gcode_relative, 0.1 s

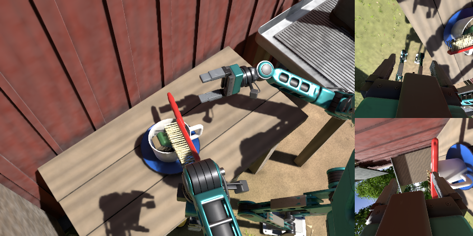R 477 -360 204, 90 44 0, -3 6 -100, 94. L 472 29 271, 0 0 -100, 0 -100 0, 94. Camera 497 223 1050, 5 -48 -87, -99 -12 0

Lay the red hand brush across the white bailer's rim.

M2
